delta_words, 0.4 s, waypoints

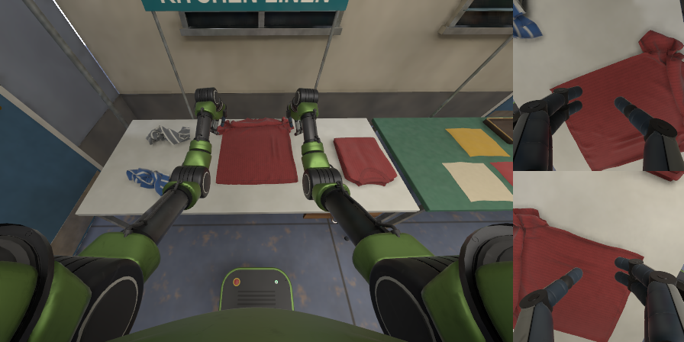R 199 608 691, 16 99 7, 41 0 -91, 46, tips 0 -32 145, 12 31 147, -12 31 147. L -197 608 697, -16 99 7, 43 0 90, 45, tips 0 32 146, 12 -31 146, -12 -31 147. Base. Head 0 55. Camera 1632, 0 82 57, 100 0 0

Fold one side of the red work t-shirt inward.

R right 9 down 54 near 57 tipaway 1 ccw 25 close 1t500501500i500500500m500500500 L left 17 down 53 near 66 tipaway 1 cw 24 open 1t500500500i500500500m500500500 B500500500 E500499
